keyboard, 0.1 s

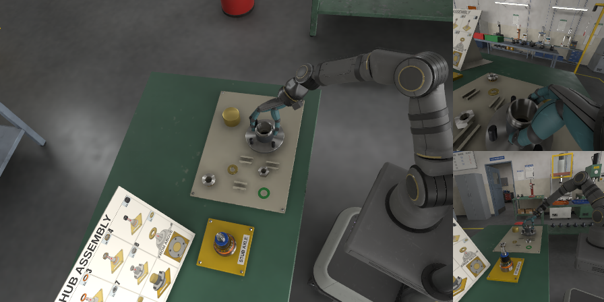R -20 1003 602, -19 81 -56, -95 0 32, 56, tips 13 4 105, 20 73 105, 5 73 105. Base. Camera 1059, -12 88 47, 99 14 0

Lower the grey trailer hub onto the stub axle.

> x50 thumb 2 35 -9 index -1 -16 -3 middle -1 -14 -4
